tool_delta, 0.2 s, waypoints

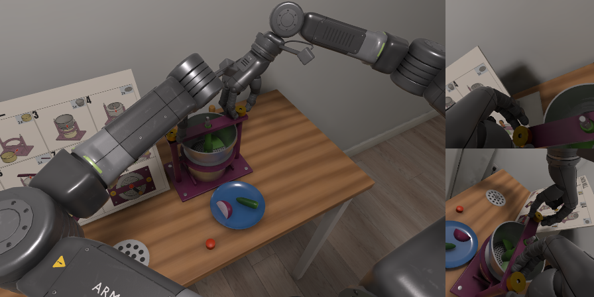R 55 480 556, 0 100 0, -88 0 -48, 23, tips 15 26 125, 24 65 125, 6 65 125, -10 40 66, -21 39 59. L -102 479 474, 0 100 0, 73 0 -69, 25, tips 16 -24 124, 24 -64 126, 7 -64 126, -10 -40 66, -22 -39 59. Base. Camera 666, 2 75 67, 100 -2 0

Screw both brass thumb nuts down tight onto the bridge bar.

R501500500500499552483t502514496i499497498m500496497r500500498l500500498 L499500500500500552482t500488497i499502499m499504498r500500497l501500498 B500500500
